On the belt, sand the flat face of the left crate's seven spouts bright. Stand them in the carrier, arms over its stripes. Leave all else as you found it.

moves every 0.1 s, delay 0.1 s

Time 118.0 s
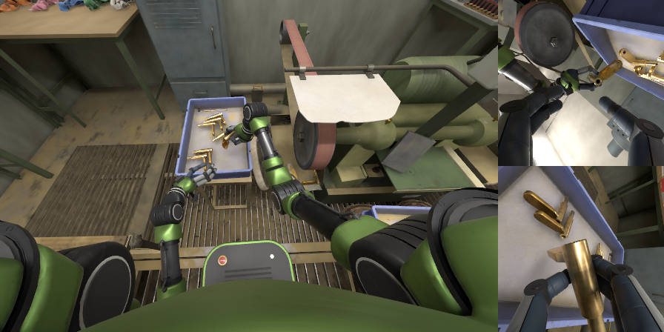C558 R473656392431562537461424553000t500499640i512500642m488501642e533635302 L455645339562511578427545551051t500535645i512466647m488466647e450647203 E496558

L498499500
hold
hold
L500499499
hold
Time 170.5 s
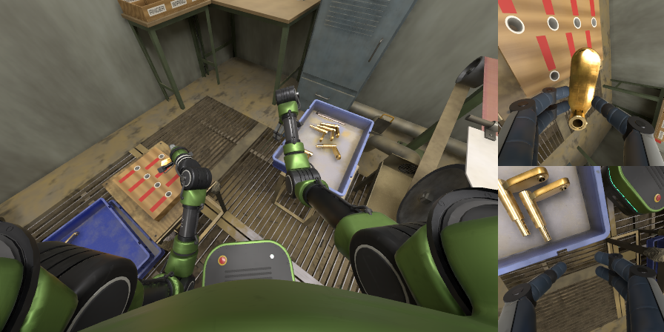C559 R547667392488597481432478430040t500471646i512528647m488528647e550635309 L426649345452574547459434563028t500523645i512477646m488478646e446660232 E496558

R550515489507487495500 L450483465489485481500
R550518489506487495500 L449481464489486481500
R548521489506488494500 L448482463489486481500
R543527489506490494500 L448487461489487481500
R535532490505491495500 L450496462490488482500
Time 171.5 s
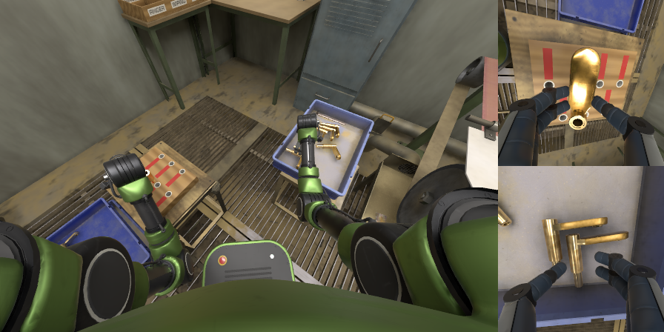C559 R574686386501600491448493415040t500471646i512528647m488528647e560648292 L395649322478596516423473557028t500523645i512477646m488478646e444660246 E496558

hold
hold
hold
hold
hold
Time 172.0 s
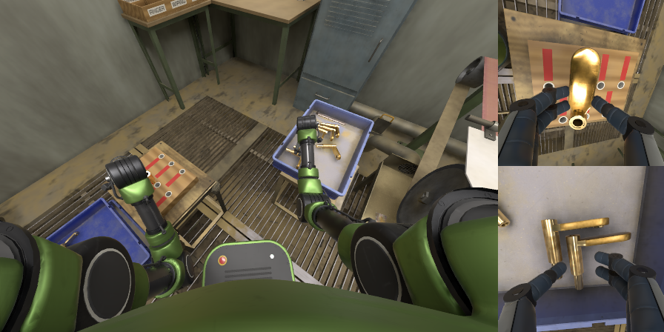C559 R574686386502600492448494415040t500471646i512528647m488528647e560648291 L395650322478596516423473557028t500523645i512477646m488478646e444660244 E496558

hold
hold
hold
hold
hold
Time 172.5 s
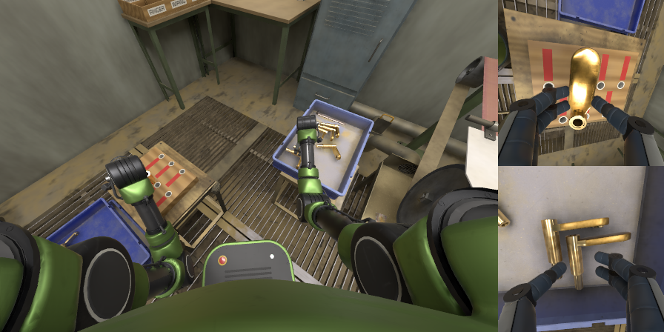C559 R574686386502600492448494415040t500471646i512528647m488528647e560648291 L395650322478596516423473557028t500523645i512477646m488478646e444660244 E496558

hold
hold
hold
hold
hold
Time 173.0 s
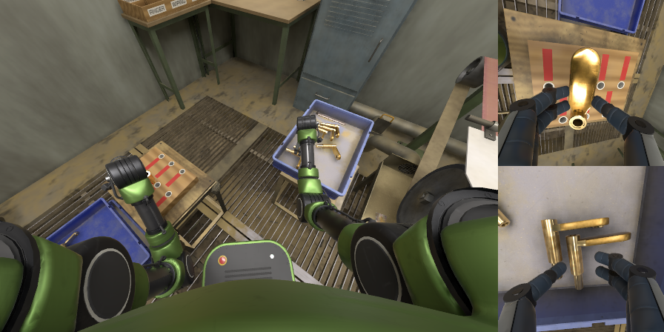C559 R574686386502600492448494415040t500471646i512528647m488528647e560648291 L395650322478596516423473557028t500523645i512477646m488478646e444660244 E496558

hold
hold
hold
R500511500502500502500 L499506501502498499500t500484495m500516494
R500522500504499504500 L499515502503497498500
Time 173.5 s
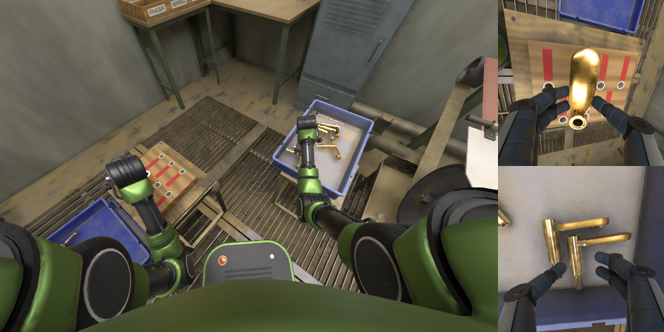C559 R574686386502600492448494415040t500471646i512528647m488528647e560648291 L395650322478596516423473557028t500523645i512477646m488478646e444660244 E496558

R500530500 L499519501
R500529499 L500517500
R500522499 L500512500501499499500
R500514499 L501508499
R499508497 L502505498
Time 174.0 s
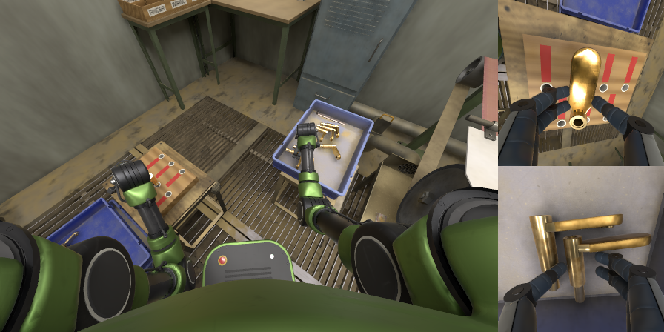C559 R574696386498600495449495414039t500472645i512528647m488528647e560650289 L395657322480596518420473554029t500523645i512477646m488478646e446661240 E496558

R498504495 L503502497
R497503493 L504501497
R496502492 L505500496
L504501496
R498501497 L503502497
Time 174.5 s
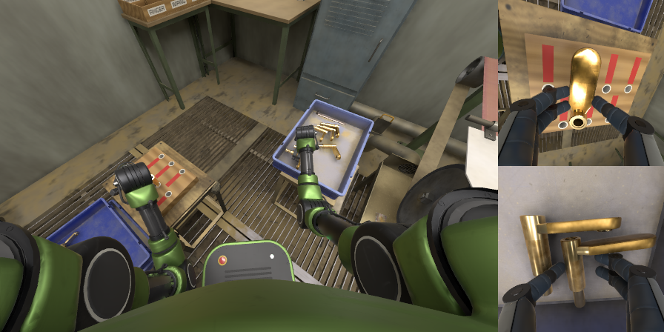C559 R573698385498600495449495414041t500470646i512528647m488528647e560651287 L396659322480596518420473554029t500523645i512477646m488478646e447661238 E496558

R500502500 L500502500499500498500
R501503502t500502500 L497502502497500496500
R502503502 L496501502497500495500
R502503501 L497500501
R501502501
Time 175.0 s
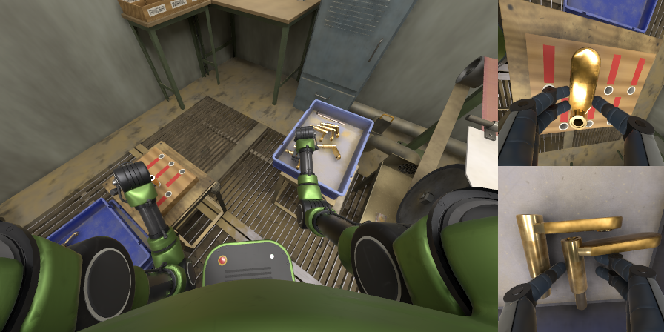C559 R573699385498600495449495414040t500471646i512528647m488528647e560651287 L395660322483597515419477555028t500523645i512477646m488479646e446661239 E496558

hold
hold
hold
Rt500501500i500498500m500499500 L500499500499500499500
R501501501500499501500t500500499i500494500m500495500 L496500503496501496500
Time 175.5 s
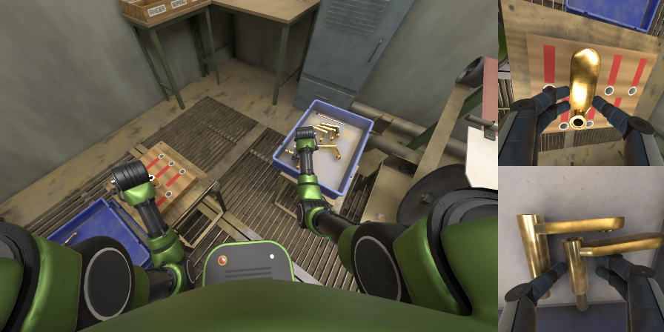C559 R573699385498600495449495414038t500472646i512528647m488528647e560651287 L395660322484597515419478555028t500523645i512477646m488479646e446661240 E496558

R502501502t500499500 L491501507493501492500
R502502503500498501500t500499500i500494500m500495500 L487503509491501489500
R502502503500498501500i500494500m500495500 L485505511490501487500
R502502503i500494500m500495500 L486507510491500488500
Ri500494500m500495500 L488509509493500490500
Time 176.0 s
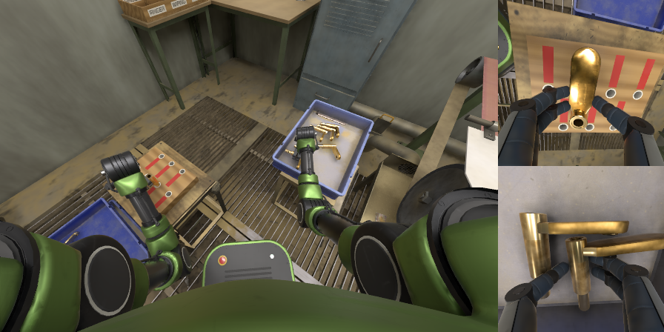C559 R574700387498600496451495413029t500474645i512519647m488521647e560650288 L392661325495600506418492557028t500524645i512477646m488479646e441660249 E496558

Ri500499499m500495500 L493509505496500493500
R501502500500499500500t500500501i500497499m500499500 L496509502
Rt500506499i500493497m500495498 L499509500
Rt500512497i500488496m500490496 L500508500500500500500
Rt500517494i500484494m500487495 L500505500
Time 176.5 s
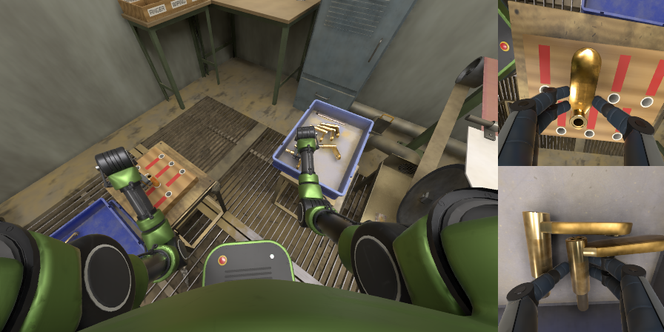C559 R574700387498600496451496413023t500477644i512517647m488517646e561650288 L390666326503600501418502557028t500524645i512478646m488479646e438659254 E496558

hold
Rt500516494i500484494m500487495
hold
hold
hold
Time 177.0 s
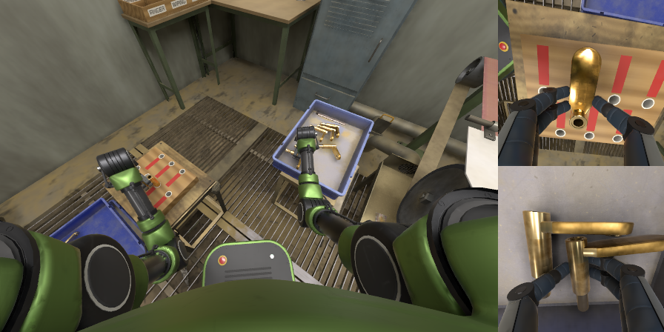C559 R574700387498600496452496413021t500478644i512516646m488516646e560650288 L389666326502600501418502557028t500524645i512478646m488479646e438659254 E496558

hold
hold
hold
hold
hold
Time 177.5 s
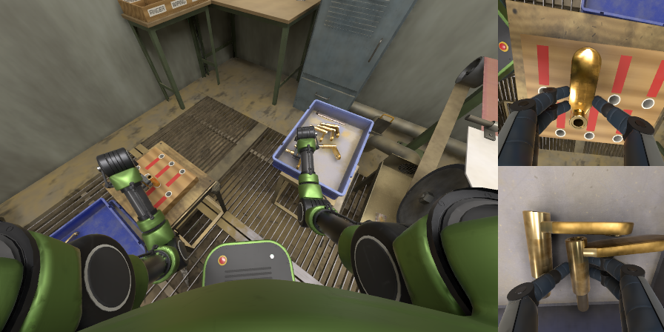C559 R574700387498600496452496413021t500478644i512516646m488516646e560650288 L389666326502600501418502557028t500524645i512478646m488479646e438659254 E496558

hold
hold
hold
hold
hold
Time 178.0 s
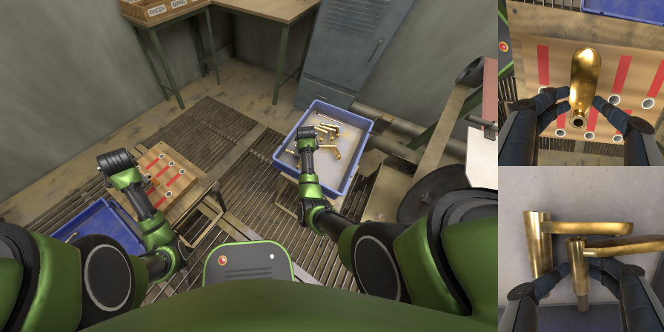C559 R574700387498600496452496413021t500478644i512516646m488516646e560650288 L389666326502600501418502557028t500524645i512478646m488479646e438659254 E496558

hold
hold
hold
hold
hold
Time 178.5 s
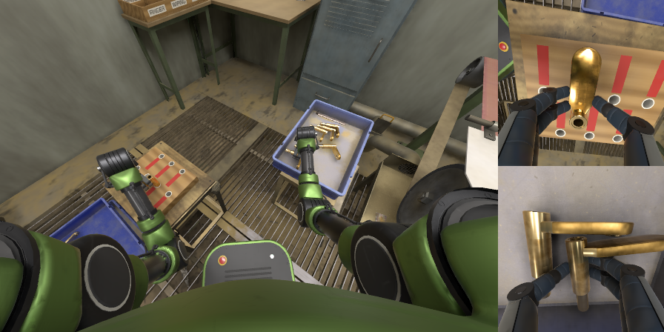C559 R574700387498600496452496413021t500478644i512516646m488516646e560650288 L389666326502600501418502557028t500524645i512478646m488479646e438659254 E496558

hold
hold
hold
hold
L500498499
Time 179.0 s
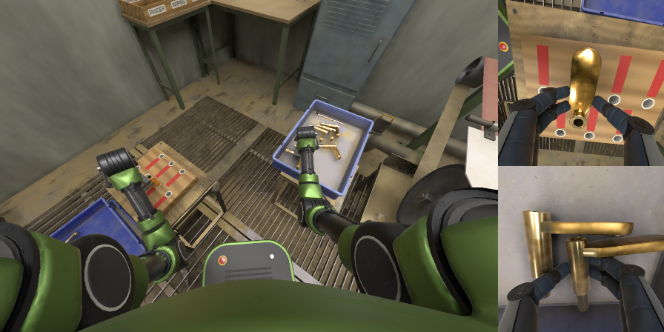C559 R574700387498600496452496413021t500478644i512516646m488516646e560650288 L389666326502600501418502557028t500524645i512478646m488479646e438659254 E496558

hold
hold
hold
hold
hold
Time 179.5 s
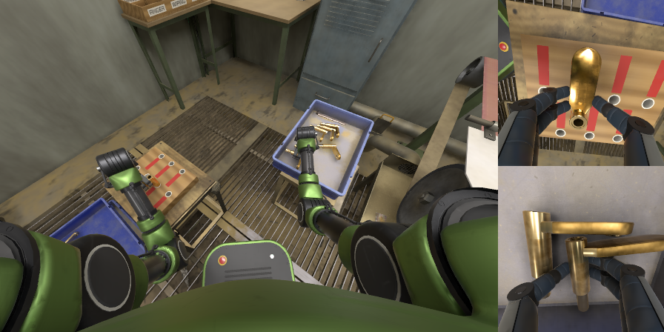C559 R574700387498600496452496413021t500478644i512516646m488516646e561650288 L389666326502600501418502557028t500524645i512478646m488479646e438659254 E496558

Lt500482494m500514495
hold
R500500498 L500499500t500485495i500513495m500512496
R500496498t500515495m500488496 Lt500494498i500506498m500505498
R500491498 Lt500501500i500499500m500499500
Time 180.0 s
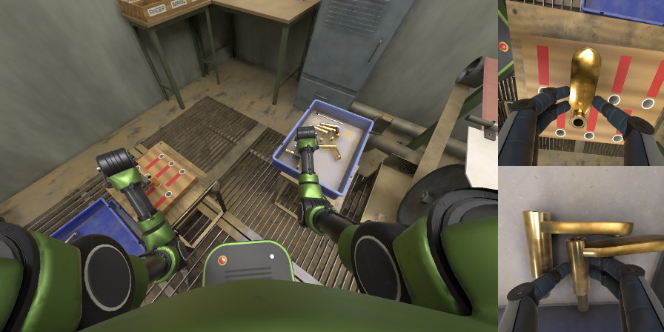C559 R574700387498600496452495413021t500478644i512516646m488516646e561650288 L389666326502600501418502557029t500524645i512477646m488479646e438659254 E496558

R500480499 Lt500502500i500498500m500498500
R501468500 Lt500503500i500497500m500497500
R506459498501505503500t500514496i500485494m500488496 Lt500504500i500497500m500497500
R512454495503511506500 Lt500508500i500492500m500491500
R519459492505516509500 L501499499t500507500i500492500
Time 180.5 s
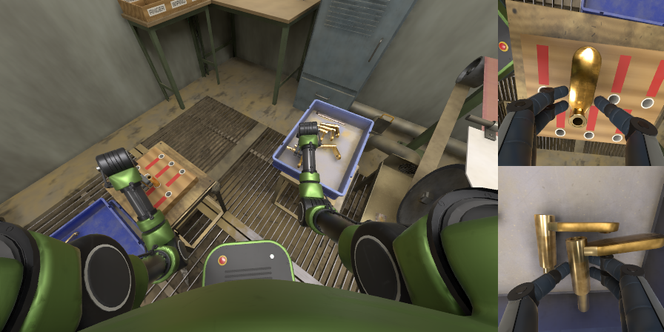C559 R574691386496600497450495414021t500478644i512516647m488516646e561650288 L389666326502600501418501557037t500528645i512473646m488474646e438659254 E496558

R523465490506520511500 L501498499t500505500m500493500
R525473488506522512500 L501495499
R525477487506523513500 L501492499
R526480486506523513500 L500489499
R526481485507522512500 L500488499
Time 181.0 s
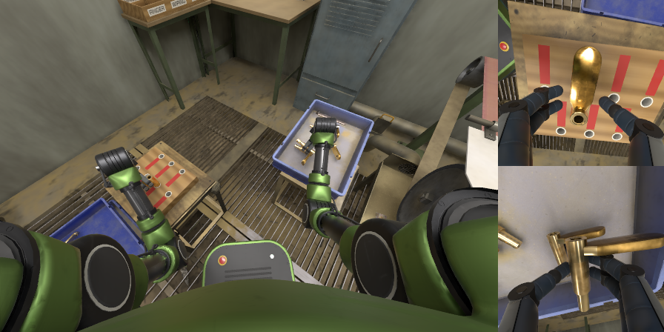C559 R583680383482598508429493429021t500478644i512516647m488516647e564651286 L389665326502600501418501557051t500534645i512466646m488466646e437659254 E496558

R525482484507522512500 L500486499
R525483483507522512500 L500485499
R525484482506523512500 L500482499
R526485481506523512500 L501480500
R526485480506523512500 L505478501501501499500
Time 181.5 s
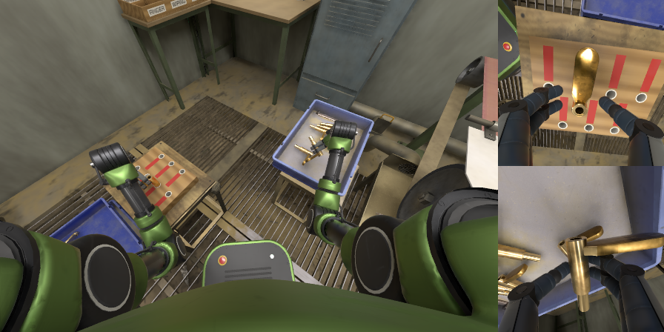C559 R592674377471593524413486452021t500478644i512516647m488516647e568653280 L389659326502600501418501557051t500535645i512466646m488466646e436658257 E496558

R525485480507523512500 L511479503502502498500
R525486478507523512500 L518482504503503496500
R525487477507523512500 L523485506504504495500
R525488476507523512500 L526489506504505494500
R524489475506523512500 L528492506505506494500
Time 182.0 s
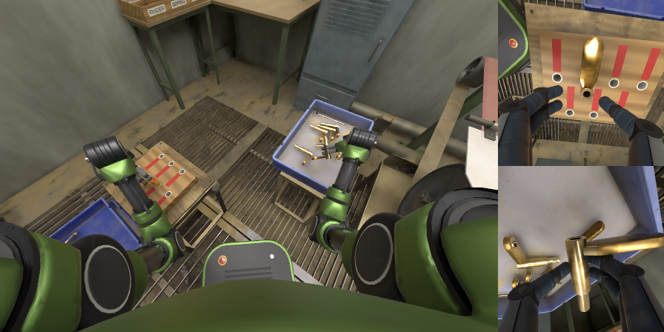C559 R602669370467585542406474479021t500478644i512516647m488516647e570655273 L395652328506600504420502559051t500535645i512466646m488466646e434657261 E496558

R523489475506523512500 L529495506505506493500
R523490473506523512500 L529497505505506493500
R522491472506523512500 L530497505505505493500
R522492471506523512500 L530498505505505494500
R521493470505523512500 L530499504504506494500
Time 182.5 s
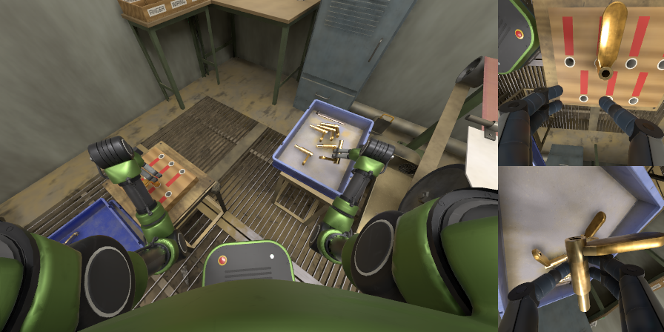C559 R611665360470575559408460505021t500478644i512516647m488516647e570657265 L406651330515598509425505566051t500535645i512466646m488466646e436657260 E496558

R521495468505524512500 L530499503504506494500
R519496467505524512500 L530500503504506493500
R518497466505524512500 L530500502504506493500
R517498466505523512500 L530500502504505493500
R516500465505523512500 L531500501504505493500
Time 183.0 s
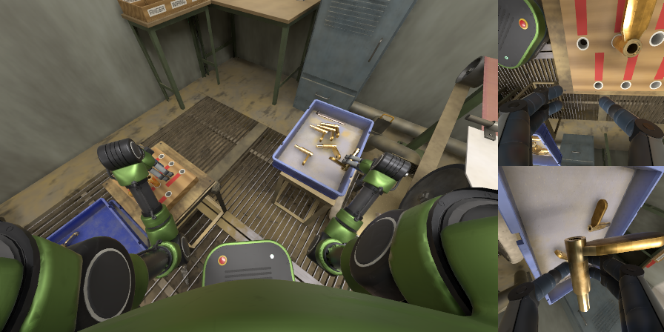C559 R618664349480567572421445529021t500478644i512516647m488516647e567659257 L418650332523596513430507571051t500535645i512466646m488466646e439658258 E496558

R515501464504523512500 L530501501504505493500
R513502464504524512500 L531501501504506493500
R512503464504523512500 L530501500504506493500
R510504464504523512500 L530501499504506493500
R509504467504522512500 L528501499503505493500
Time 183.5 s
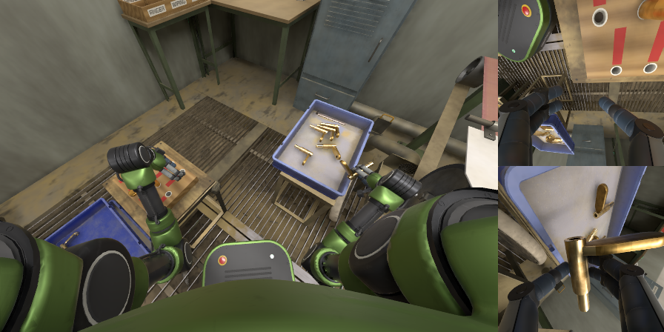C559 R624665336494560580443432546021t500478644i512515647m488516647e562660249 L430651333533593516436509577051t500535645i512466646m488466646e441659254 E496558

R507505470503520511500 L525501499503504494500
R505504476502516509500 L520501499502503495500
R504503482502511506500 L515501498502503497500
R502501489501507504500 L509500499501502498500
L505499499
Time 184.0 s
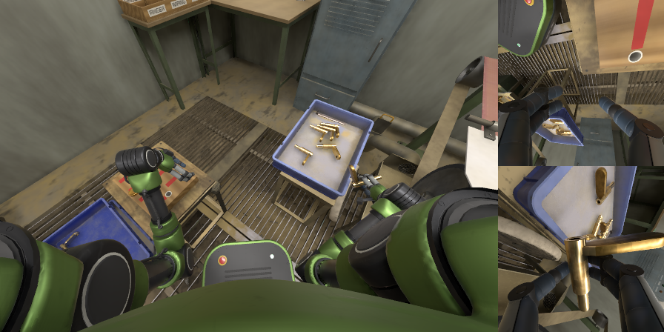C559 R627667326505557582463425554021t500477644i512515647m488516646e556661244 L439651333539590517441511580051t500535645i512466646m488466646e443660251 E496558

hold
hold
hold
hold
hold
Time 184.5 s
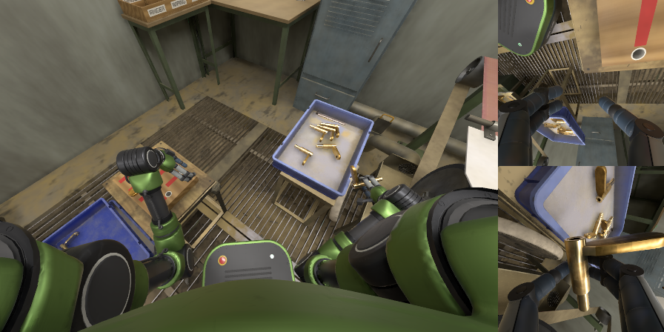C559 R627667325506557582465424555021t500477644i512515647m488516646e556661244 L440651333540590517442511581051t500535645i512466646m488466646e443660250 E496558

R499498499
hold
hold
R499499496501502502500 L502499499501500499500
R500499492501505503500 L505499498501500498500
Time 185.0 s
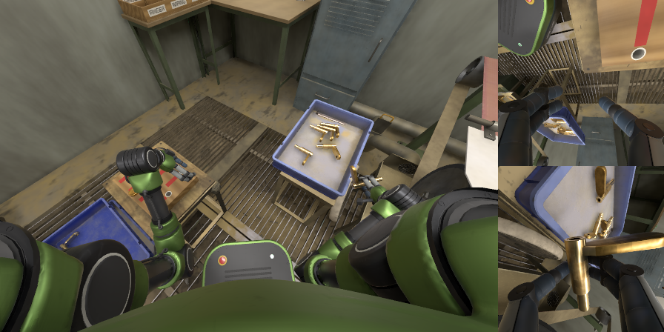C559 R627667325506557582465424555021t500477644i512515647m488516646e555661244 L440651333540590517442511581051t500535645i512466646m488466646e443660250 E496558

R501501486501509505500 L510499498502501497500
R502503481502512507500 L515500498502502496500
R503506476503516510500 L521501497502504495500
R504508473503519512500 L526502497502504494500
R503510471504521513500 L529502497503505493500
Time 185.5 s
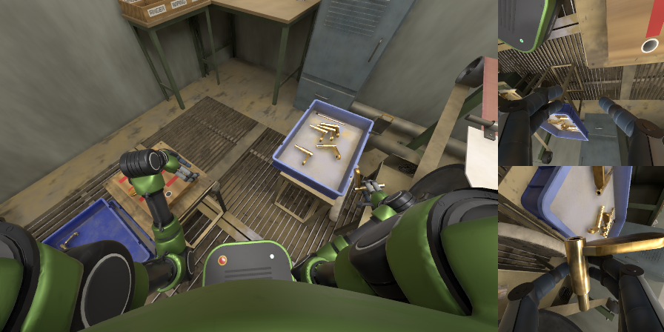C559 R628669320513556582479421557021t500477644i512515647m488516646e553660242 L445651332544588517444512582051t500535645i512466646m488466646e444660248 E496558

R503510470504522514500 L530502497503505493500
R502511471504523514500 L530502496503505492500
R502512472504523514500 L530501496503505492500
R501513474504522514500m500490496 L530501496503505492500
R502514475505522514500 L530501496503505493500
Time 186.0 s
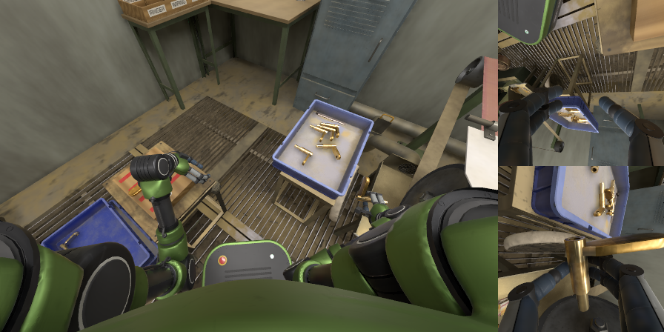C559 R629673309527555579511417554021t500477644i512515647m488516646e545660239 L457652331554583517451514586051t500535645i512466646m488466646e446660243 E496558

R502514477505522515500 L531501496503505493500
R502514478505522515500 L531501496503505493500
R501515480506522515500 L531501496503505493500
R501515480506522515500 L530501497503505492500
R502516482506521515500 L530501496503505492500
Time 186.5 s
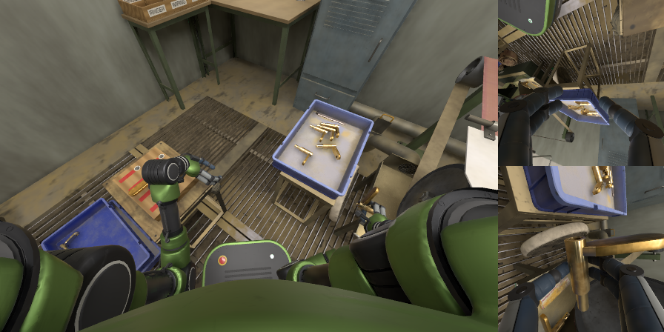C559 R631680301538557573542419541021t500477644i512515647m488516646e540659238 L469652330562577516458515590051t500535645i512466646m488466646e447661239 E496558

R503516483506521515500 L530501496503505492500
R503516485506521515500 L530501497503505493500
R503517486507521515500 L531501497503505493500
R504517487507521515500 L530501497503505493500
R504517487507520516500 L530500497503505492500
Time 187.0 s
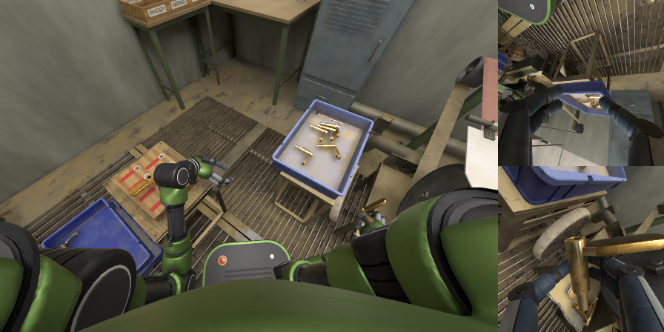C559 R632687295546559566566427519021t500477644i512515647m488516646e536658239 L481653329570570515466515593051t500535645i512466646m488466646e447661235 E496558

R504517488507520516500 L530499496503505492500
R505517489507520516500 L531499496503505492500
R505517490507520516500 L531500496503505493500
R505517490507520516500 L530500496504505493500
R505517491508519517500 L530500497504505493500
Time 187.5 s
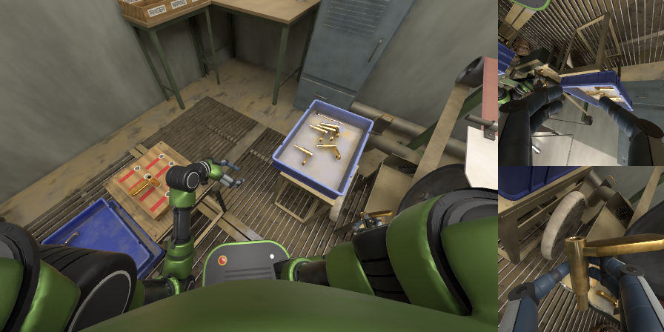C559 R634694290550564558582443493021t500477644i512515647m488516646e536658241 L493653328577563512473514595051t500535645i512466646m488466646e446660232 E496558

R505517491508519517500 L530499496504505492500
R505517492508519517500 L530499496503505493500
R505516492508519517500 L530499496503505493500
R506516492508518517500 L530499496503505493500
R507515492508518518500 L530499495504505492500
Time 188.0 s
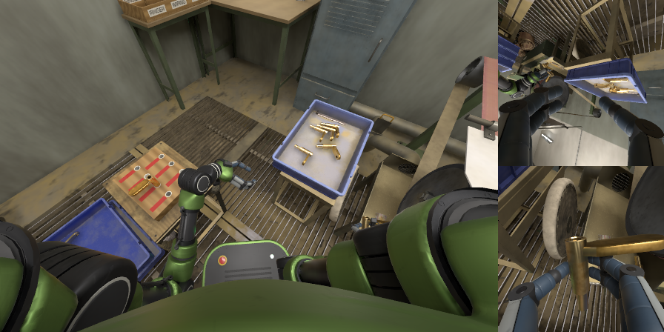C559 R636701287549570553587465466021t500477644i512515647m488516646e538659243 L505653327583555509481512597051t500535645i512466646m488466646e445660230 E496558

R509515492508518518500 L530500495504505492500
R511514491508518518500 L530499494504505493500
R516512487508517517500 L530499494503505493500
R524509483508515516500 L530499494503505493500
R533505477506510512500 L530498494503504493500
